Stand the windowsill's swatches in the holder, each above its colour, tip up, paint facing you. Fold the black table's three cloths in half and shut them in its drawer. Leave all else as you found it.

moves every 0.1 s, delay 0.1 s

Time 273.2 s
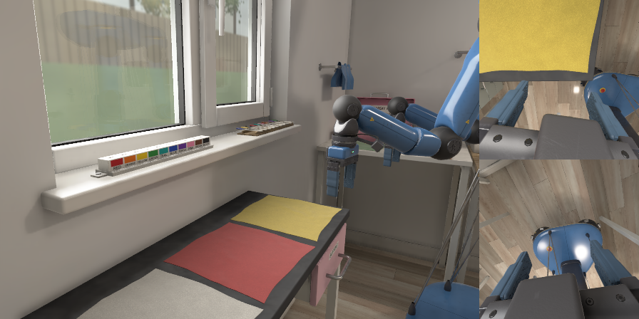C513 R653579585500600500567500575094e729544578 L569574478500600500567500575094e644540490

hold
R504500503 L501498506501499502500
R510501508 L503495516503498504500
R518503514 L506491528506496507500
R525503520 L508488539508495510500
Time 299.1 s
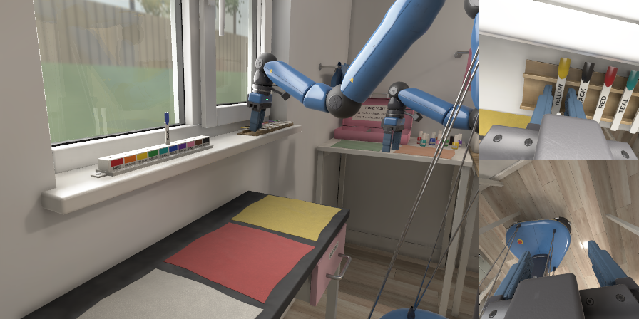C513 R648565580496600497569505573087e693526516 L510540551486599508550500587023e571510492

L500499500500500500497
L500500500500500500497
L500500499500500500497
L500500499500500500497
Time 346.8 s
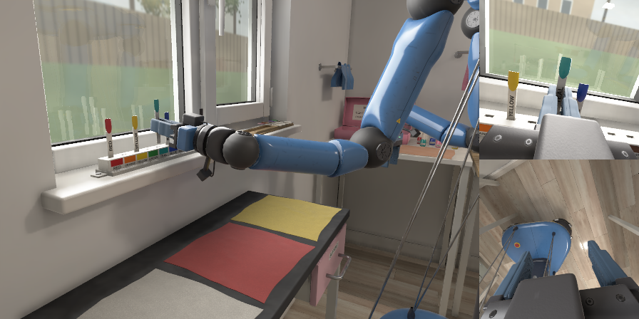C513 R648580580496600497569505573087e693541516 L447522446414483549550500587011e573534443

L500499500
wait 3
L500500500
L501501500
L501502500
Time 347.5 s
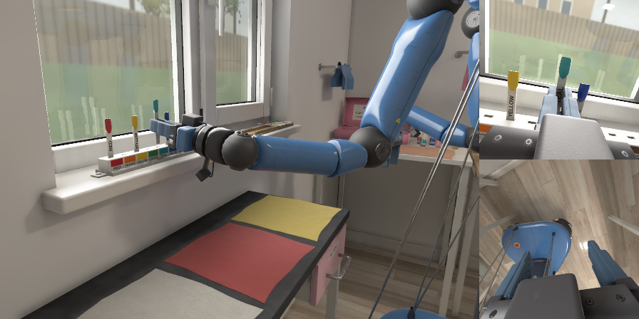C513 R648580580496600497569505573087e693541516 L447522446414483549550499587011e573534443

L501502500
L500503500
L500503500
L500503500
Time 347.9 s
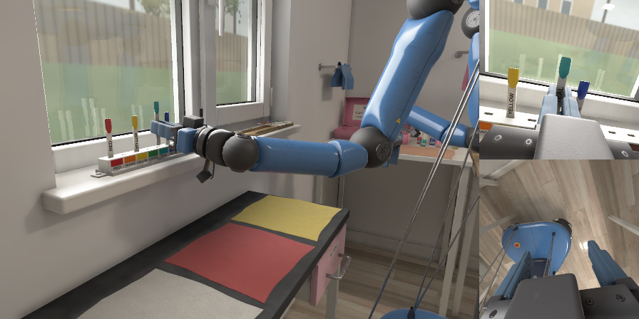C513 R648580580496600497569505573087e693541516 L447523446414483549550499587011e573534443

L500503500
L500503500
L500504500
L500504500
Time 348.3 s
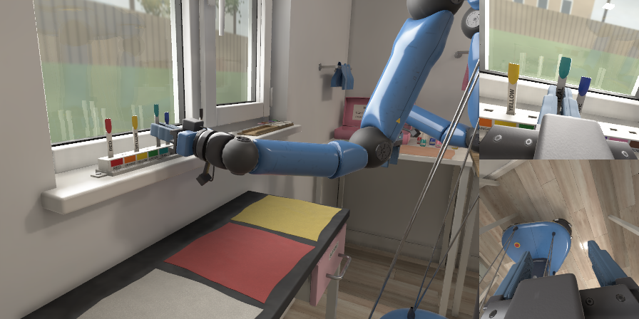C513 R648580580496600497569505573087e693541516 L447525446414483549550499587011e573534443

L500504500
L500505500
L500505500
L500504500
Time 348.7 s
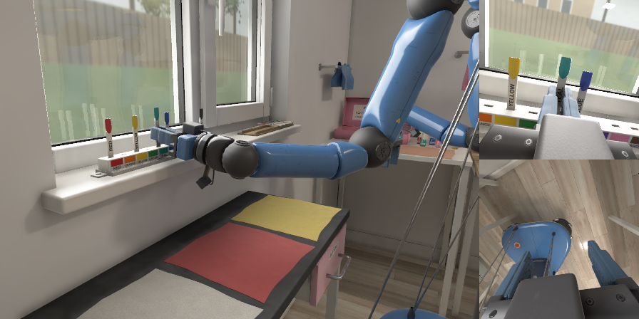C513 R648580580496600497569505573087e693541516 L447527446414483549550499587011e573534443

L500504500
L500505500
L500505500
L500503499
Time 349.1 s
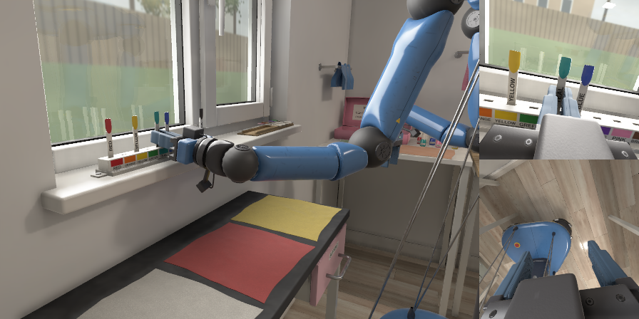C513 R648580580496600497569505573087e693541516 L447529446414483549550499587011e573534443

hold
hold
hold
L500500500500500500512
hold
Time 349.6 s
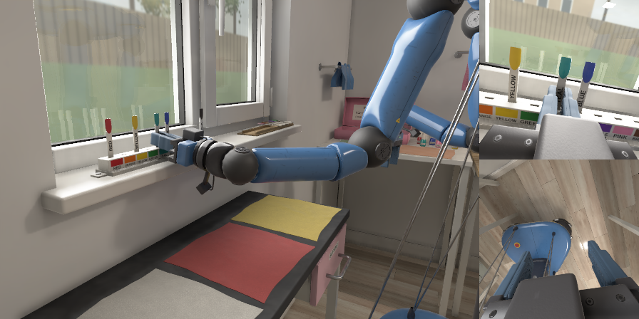C513 R648580580496600497569505573087e693541516 L447529446414483549550499587011e573534443

hold
hold
L501500500
hold
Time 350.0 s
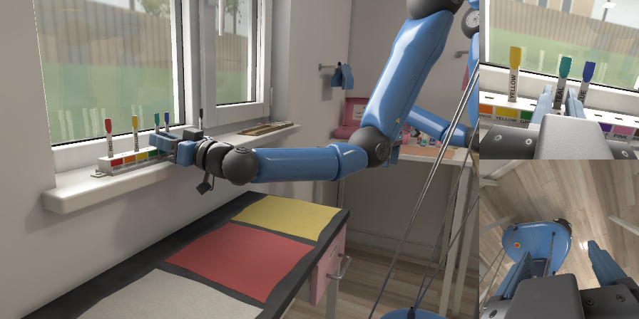C513 R648580580496600497569505573087e693541516 L447530446414483549550499587023e573534443

hold
hold
hold
L506498497499500500500
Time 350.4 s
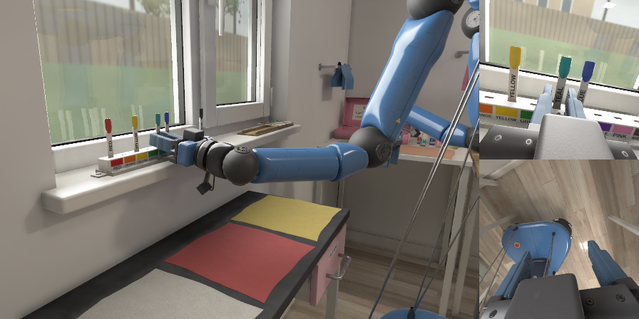C513 R648580580496600497569505573087e693541516 L447530446414483549550499587023e573534443

L513495493
L519493491499500499500
L522493493498500497500
L521495505497500496500
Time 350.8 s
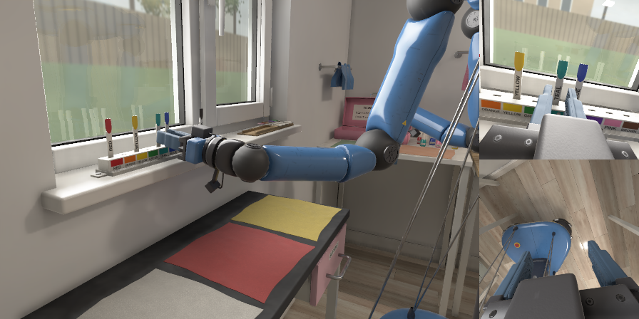C513 R648579580496600497569505573087e693541516 L455527442414486549549500587023e579537443

L519498521496500494500
L520499533496500492500
L522500539495500491500
L524500542494501490500
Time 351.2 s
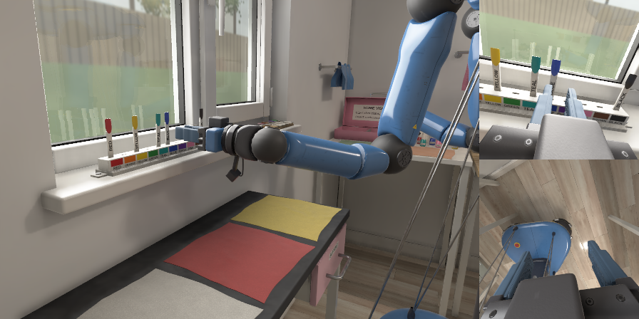C513 R648580580496600497569505573087e693541516 L464527455413500549549500587023e590540449

L525499543494501490500
L525500543495500490500
L525501543495500490500
L525500543494500490500
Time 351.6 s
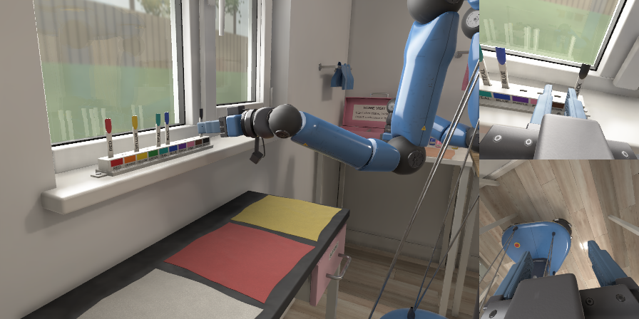C513 R648579580496600497569505573087e693541516 L475527474414517549550500587023e601541454

L525500543494501490500
L525500542494501490500
L525501542494500489500
L525500542494500489500
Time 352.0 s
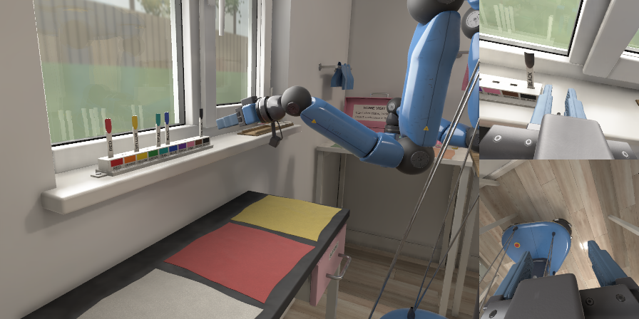C513 R648580580496600497569505573087e693541516 L486527494419535546550500587023e605542455

L525500542494500490500
L525500543494500490500
L526500543494501489500
L526500542494501489500
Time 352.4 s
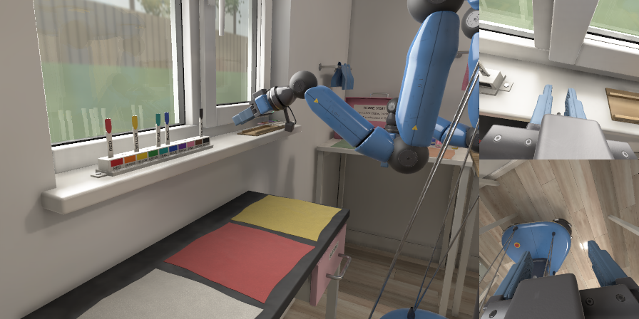C513 R648580580496600497569505573087e693541516 L498527513426552542550500587023e600541458

L526499542494500490500
L526499542494500490500
L526499542494501489500
L526500543494501489500
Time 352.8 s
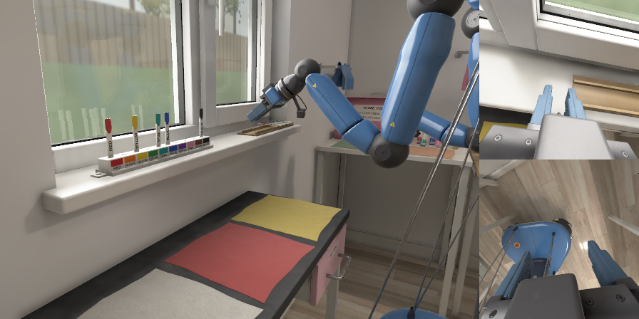C513 R648579580496600497569505573087e693541516 L509527532435566537550501587023e592539468

L526500543495500490500
L527499542495500490500
L526499541494501489500
L522502542493501488500
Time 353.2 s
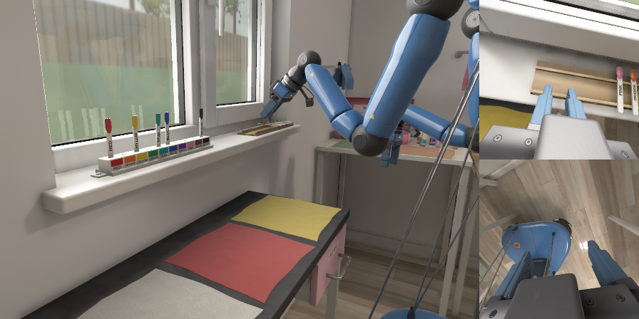C513 R648580580496600497569505573087e693541516 L521526551446579531550500587023e586534484

L516505542493500487500
L511508541492500486500
L508509539492500485500
L506508535493500487500
